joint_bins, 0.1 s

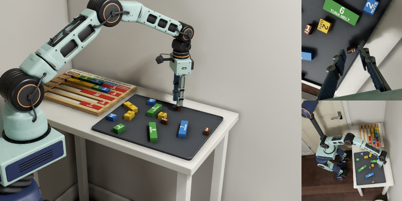R joints 7 53 -5 64 5 64 20, 655 -100 58, -1 1 -100, 54 84 0, 35. Torso joints 303. Base. Camera -548 -1069 845, 65 60 -46, 69 -73 1

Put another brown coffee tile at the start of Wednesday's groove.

128 128 128 128 128 128 128 66 128 128 128 128
